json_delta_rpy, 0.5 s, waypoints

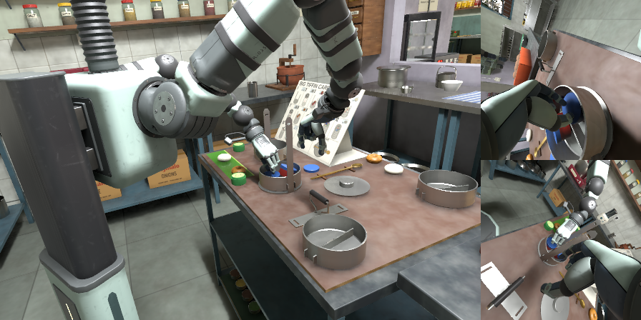R 409 -311 976, -1 0 -100, 37 93 0, 38, tips 12 4 104, 13 73 105, 6 36 62, -8 34 55. L 473 -134 851, 25 -12 -96, 43 90 0, 8, tips 13 -25 103, 13 -54 104, 5 -36 60, -8 -34 54. Base. Camera -303 -647 1268, 72 59 -37, 60 -79 -9

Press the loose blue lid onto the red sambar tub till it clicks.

{"right": {"position": {"x": -1.8, "y": 0.8, "z": 1.0}, "rotation": {"roll": -0.1, "pitch": -0.1, "yaw": 0.0}, "thumb": {"thumb_x": 0.0, "thumb_y": 0.1, "thumb_z": 0.0}, "index": {"index_x": 0.0, "index_y": 0.1, "index_z": 0.0}, "middle": {"middle_x": 0.0, "middle_y": 0.0, "middle_z": 0.1}, "ring": {"ring_x": 0.0, "ring_y": 0.0, "ring_z": -0.4}}, "left": {"position": {"x": -2.1, "y": 0.3, "z": 4.3}, "rotation": {"roll": -0.1, "pitch": -0.1, "yaw": 0.0}, "grip": 0.59, "thumb": {"thumb_x": 0.0, "thumb_y": 26.9, "thumb_z": 1.0}, "index": {"index_x": -0.6, "index_y": -27.1, "index_z": 0.5}, "middle": {"middle_x": 0.2, "middle_y": 0.0, "middle_z": 2.1}, "ring": {"ring_x": 0.0, "ring_y": -0.1, "ring_z": 1.1}}}
